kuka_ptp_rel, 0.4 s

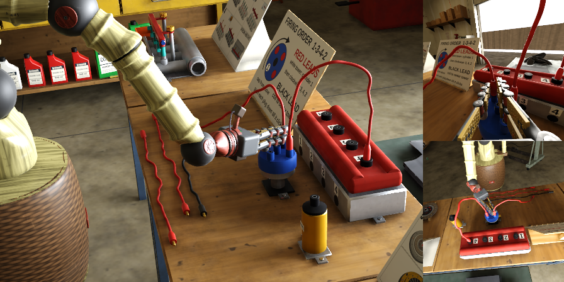R joints 18 0 90 60 125 57 25, 717 -20 152, 86 45 -23, 46 -89 -1, 16. Torso joints 261. Camera 213 -1482 951, 19 86 -47, 97 -25 -6

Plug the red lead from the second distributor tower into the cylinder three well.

GRIP(26.7)
